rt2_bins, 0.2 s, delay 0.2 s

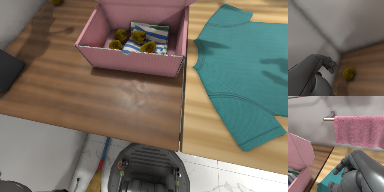R 559 -214 926, 11 66 -74, 99 -6 8, 8, tips 15 30 124, 15 64 125, 7 44 74, -10 40 66, -22 39 59. L 753 475 860, 20 11 -97, -86 -45 -23, 63, tips 14 -8 125, 24 -86 126, 7 -86 126, -10 -40 66, -21 -39 60. Base. Head 8 42. Camera 298 12 1023, 34 10 -93, 12 -99 -6

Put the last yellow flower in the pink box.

0 128 128 128 128 128 128 232 128 128 128 128 128 128 128 128 128 128 128 128 128 128 128 139 132 121 127 129 126 87 128 128 128 128 128 128 128 128 128 128 128 128 128 128 128 128 128 128 128 128
